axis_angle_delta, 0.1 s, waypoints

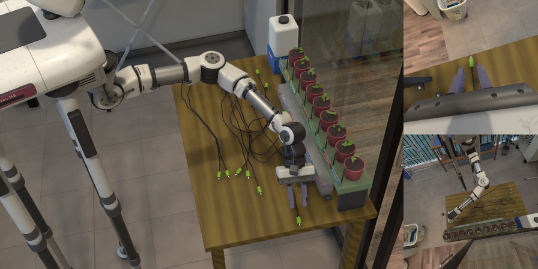R 624 -523 60, -23 -52 -82, -92 39 2, 29. Base. Camera 37 -1233 1335, 27 64 -72, 88 -47 -10

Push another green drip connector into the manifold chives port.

position: -0.4 -1.2 -1.4; rotation: -0.09 -0.05 -1.00 5.0
base: 0.1 0.0 0.0
